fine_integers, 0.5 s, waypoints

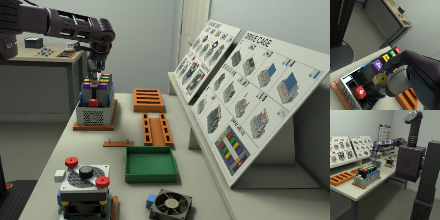R 454 -184 177, -1 -1 -100, -32 95 0, 22, tips 13 20 104, 20 54 106, 5 55 105, -8 34 55, -18 33 50. Base. Camera 585 -1165 458, 12 92 -37, 99 -11 6
45439,-18426,17733,5135,-30932,65,2182,1297,2021,10415,2005,5446,10576,503,5481,10534,-809,3410,5529,-1814,3289,4994,0,0,0

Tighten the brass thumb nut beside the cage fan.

45426,-18499,17765,2556,-31248,35,348,1397,3921,9915,1859,4306,10255,520,4455,10142,-809,3411,5189,-1703,3391,4649,4,-16,0
